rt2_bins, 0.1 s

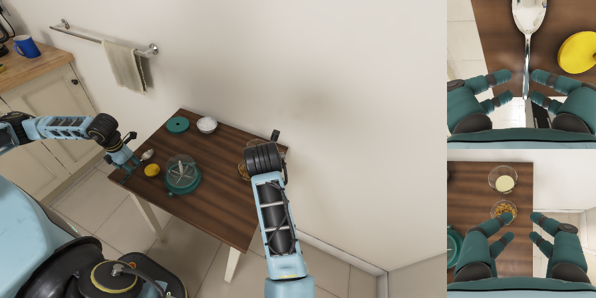R 530 -333 171, 59 3 -81, 5 -100 0, 25, tips 19 -21 131, 19 21 131, -19 21 131, -19 -21 131. L 376 138 23, 6 0 -100, 0 -100 0, 24, tips 19 20 109, 19 -21 109, -19 -21 109, -19 21 109. Base. Camera 126 -384 679, 59 29 -75, 47 -88 3

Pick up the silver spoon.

0 128 128 128 128 128 128 197 128 128 128 128 128 128 128 128 128 128 128 128 120 126 125 128 128 128 199 128 128 128 128 128 128 128 128 128 128 128 128 128 128 128
